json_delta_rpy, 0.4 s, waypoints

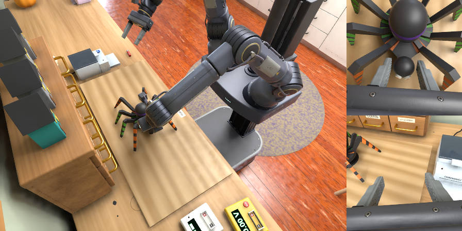R 472 -363 187, 77 28 -57, 35 -94 0, 72. L 592 36 70, -1 -45 -89, -100 3 0, 44. Base. Camera 769 497 821, -31 -49 -82, -85 53 0

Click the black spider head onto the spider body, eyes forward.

{"right": {"position": {"x": 0.1, "y": 0.0, "z": -0.1}}, "left": {"position": {"x": 1.1, "y": 4.2, "z": 23.7}, "rotation": {"roll": 0.0, "pitch": 0.1, "yaw": 0.0}}, "base": {"forward": 0.1, "left": 0.1, "turn_left": 0.0}}
